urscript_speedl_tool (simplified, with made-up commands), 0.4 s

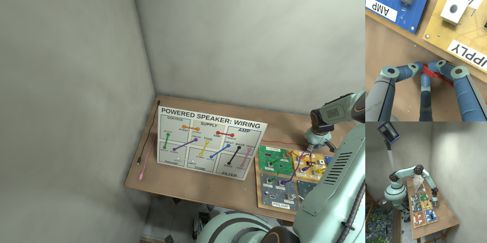R 668 737 319, 40 91 -12, -87 42 27, 12, tips 0 -13 146, 12 6 146, -13 7 146. Base. Camera 754, 0 84 54, 100 0 0

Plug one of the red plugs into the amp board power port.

speedl(in_tool([-0.027, -0.031, 0.014, 0.17, -0.03, -0.05]), a=5)
rq_move(255)
set_thumb([0.000, -0.004, 0.002])
set_index([-0.007, -0.001, -0.003])
set_middle([0.006, -0.003, -0.003])
set_base([0.000, 0.000, 0.000])
